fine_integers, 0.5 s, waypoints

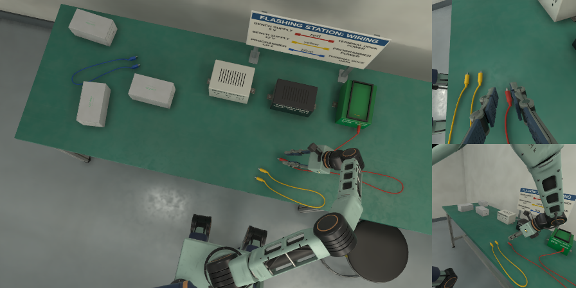R 487 -162 828, 2 64 -77, 100 -3 0, 27. Base. Camera 176 65 2317, 20 5 -98, 22 -98 0
48666,-16205,82838,-18469,-17982,-6714,2672,0,0,0

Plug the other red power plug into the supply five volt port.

48902,-15923,77626,-18723,-18065,-6477,2673,16,-5,3
